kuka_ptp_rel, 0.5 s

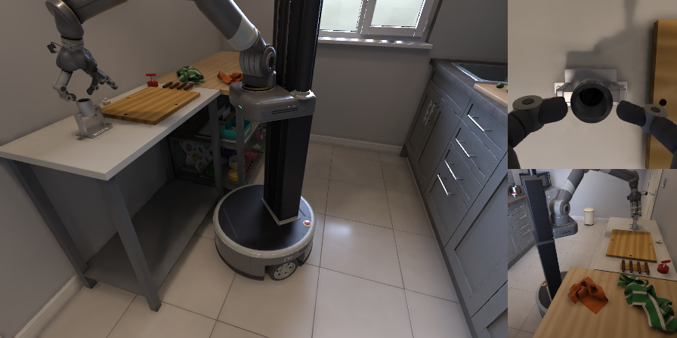R joints -34 45 -60 87 19 66 84, 711 -104 1004, 20 -19 -96, -68 -73 0, 50, tips 0 -38 160, 30 122 160, 0 35 161, -30 124 157. Torso joints 718. Base. Camera 479 989 1315, -32 -76 -56, -93 38 1

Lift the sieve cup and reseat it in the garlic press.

PTP_REL {A1 -3.50, A2 -10.26, A3 4.69, A4 15.81, A5 10.17, A6 -30.55, A7 -12.65}
GRIP(49.5)
SET_index({index_x 0.0, index_y -1.2, index_z 0.6})
